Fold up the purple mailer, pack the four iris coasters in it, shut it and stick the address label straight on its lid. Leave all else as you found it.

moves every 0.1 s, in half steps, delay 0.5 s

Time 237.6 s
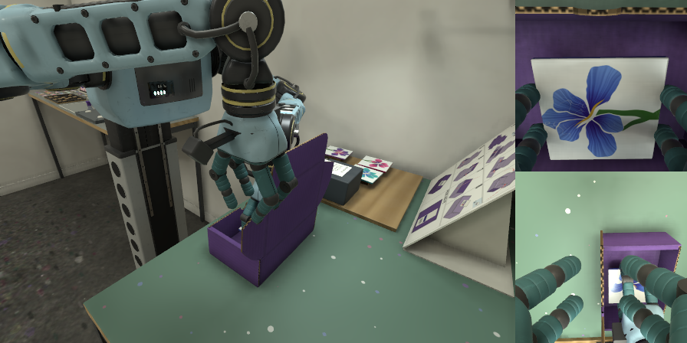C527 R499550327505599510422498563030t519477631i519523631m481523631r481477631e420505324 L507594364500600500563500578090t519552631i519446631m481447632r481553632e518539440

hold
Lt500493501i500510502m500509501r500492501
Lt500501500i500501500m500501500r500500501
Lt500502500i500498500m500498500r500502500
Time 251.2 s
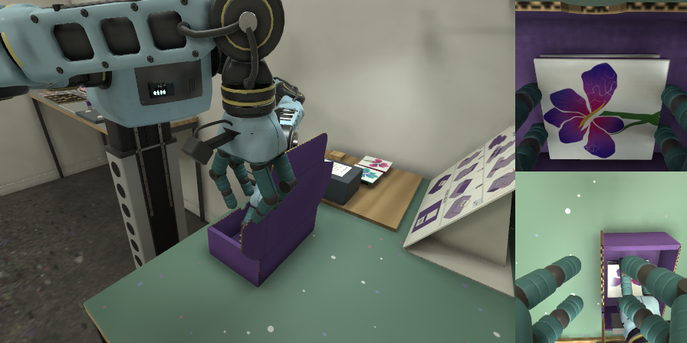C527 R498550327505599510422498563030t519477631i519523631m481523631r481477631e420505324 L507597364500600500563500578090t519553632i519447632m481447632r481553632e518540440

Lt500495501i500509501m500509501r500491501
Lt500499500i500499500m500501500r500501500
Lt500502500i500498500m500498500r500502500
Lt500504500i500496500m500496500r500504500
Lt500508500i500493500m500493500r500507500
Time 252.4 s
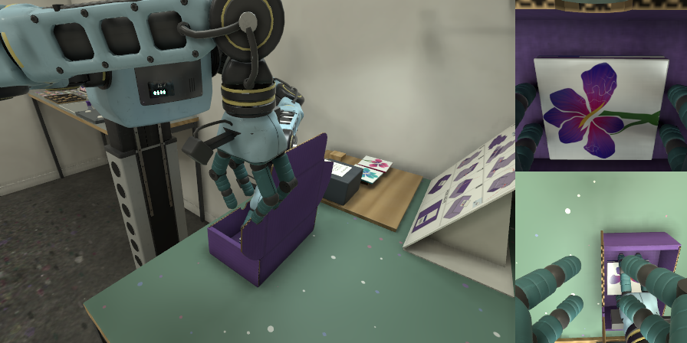C527 R498550327505599510422498563030t519477631i519523631m481523631r481477631e420505324 L507598364500600500563500578107t519562632i519439632m481439632r481561632e518540440

L496412509e520462499
L497392518
L507388537500506500500
L520398557502514501500
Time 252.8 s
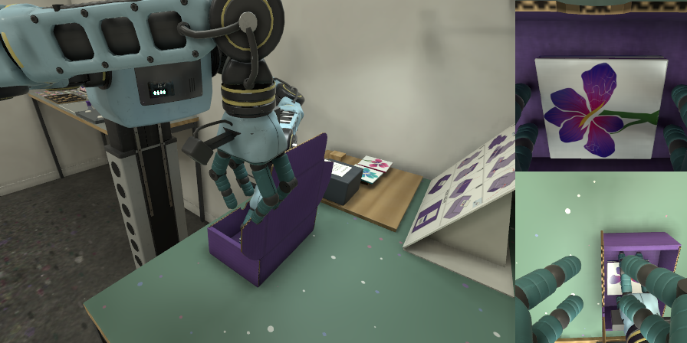C527 R498550327505599510422498563030t519477631i519523631m481523631r481477631e420505324 L507597364500600500563500578109t519563632i519438631m481438632r481562631e518540440

L541422583502528501500
L562450606502542501500
L577470622502554501500
L584484632503558499500
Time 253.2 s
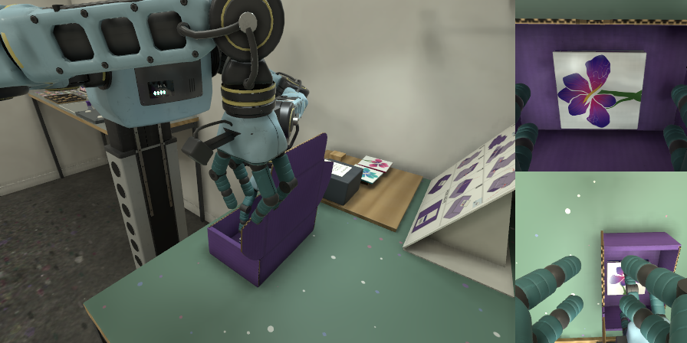C527 R498550327505599510422497563030t519477631i519523631m481523631r481477631e420506324 L507581366500600499563501577109t519562632i519437631m481438632r481562631e522534442

L588488631503550499500
L592490626
L596492613502504501500
L593494597502476501500
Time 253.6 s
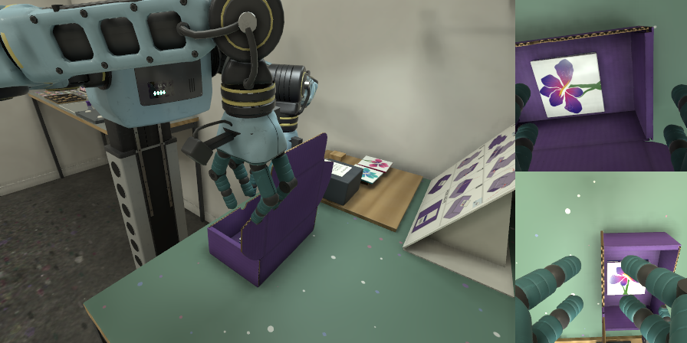C527 R498550327505599510422497563030t519477631i519523631m481523631r481477631e420506324 L515571381500600499578501563109t519562632i519437631m481438632r481562631e531531456

L591494581502450501500e503482574
L591496570502428501500
L594496562503410499500
L595496559503400499500
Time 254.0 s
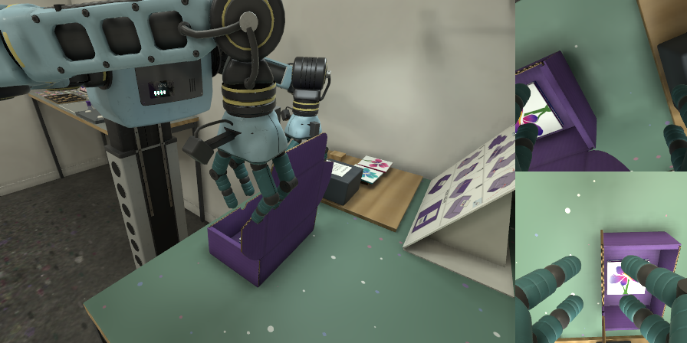C527 R499550327505599510422498563030t519477631i519523631m481523631r481477631e420506324 L531569402500600499589500546109t519562632i519437631m481438632r481562631e537529477

L595496559503396499500
L595496559501396498500
L595496559501396498500
L596496557501394498500
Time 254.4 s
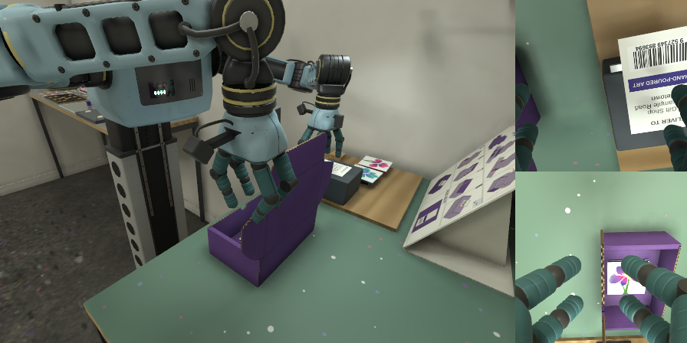C527 R499550327505599510422498563030t519477631i519523631m481523631r481477631e420505324 L546569414500600499567501574109t519562632i519437631m481438632r481562631e537527489

L596496557500394500500
L594496556501394498500
L588500554501400498500e504488495
L581506551501410498500
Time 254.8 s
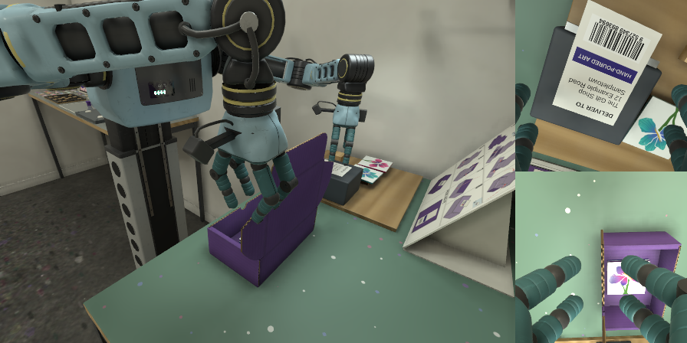C527 R499550327505599510422498563030t519477631i519523631m481523631r481477631e420505324 L562568423500600500514500599109t519562632i519437631m481438632r481562631e536526494

L564524540501428498500
L545552528501450498500
L524558516501470498500
L510542508
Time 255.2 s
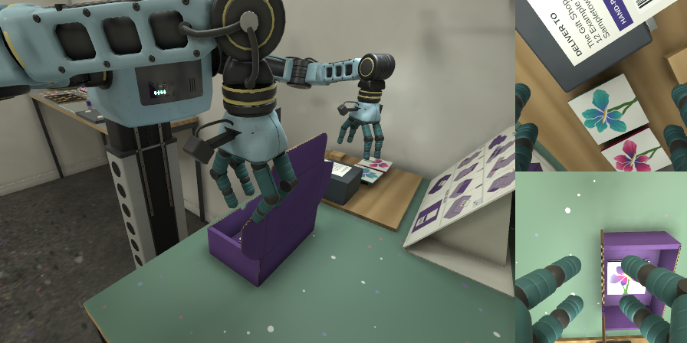C527 R499550327505599510422498563030t519477631i519523631m481523631r481477631e420505324 L579568432499600500454499589109t519562632i519437631m481438632r481562631e536525495

hold
L497506501
L498500499499500497500
hold
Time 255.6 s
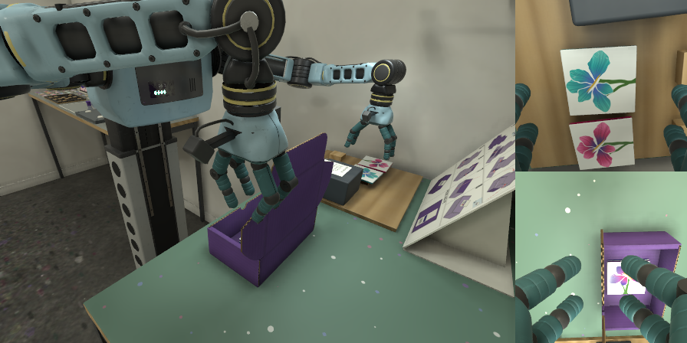C527 R499550327505599510422498563030t519477631i519523631m481523631r481477631e420505324 L588574438499600500427499568109t519562632i519437631m481438632r481562631e536526494

hold
L497530501
L497562501
L497576501
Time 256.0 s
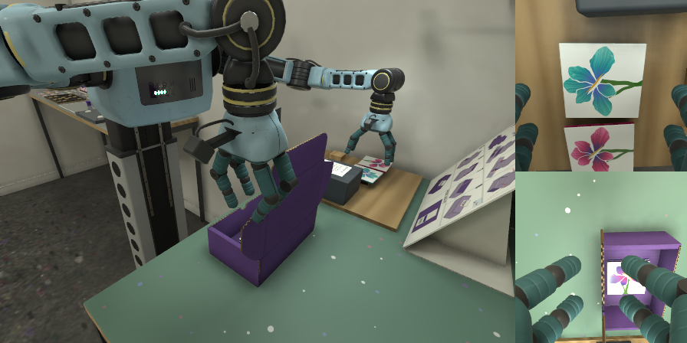C527 R499550327505599510422498563030t519477631i519523631m481523631r481477631e420505324 L588577438500600500425500567109t519562632i519437631m481438632r481562631e536527494

L497572501
L496556500
L496538500
L496522500
